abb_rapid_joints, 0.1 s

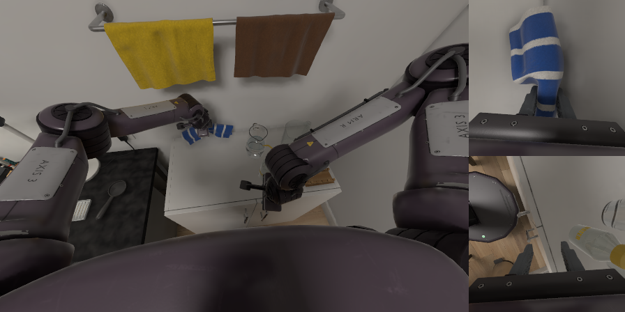R joints 102 34 -126 142 -67 -30 112, 302 -141 484, 26 0 -97, 95 -18 25, 48. L joints 84 13 -113 62 -45 -21 51, 691 79 442, 54 2 -84, 84 3 55, 30. Torso joints 792. Base. Camera 126 -9 1040, 53 -6 -84, -11 -99 0
T_ROB_R: MoveAbsJ [102.3,34.4,-125.7,141.9,-66.6,-30.2,112.2], vmax, fine, tool0;
T_ROB_R: g_MoveTo 48.3;
T_ROB_L: MoveAbsJ [84.0,13.2,-113.0,62.1,-45.1,-20.6,50.5], vmax, fine, tool0;
T_ROB_L: g_MoveTo 29.6;
Set_torso [791.5];
Set_base [0.0,0.0,0.0];

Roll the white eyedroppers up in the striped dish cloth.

T_ROB_L: MoveAbsJ [82.8,13.5,-114.0,63.0,-42.5,-23.1,50.5], vmax, fine, tool0;
T_ROB_L: g_MoveTo 28.2;
Set_base [0.2,0.0,0.0];
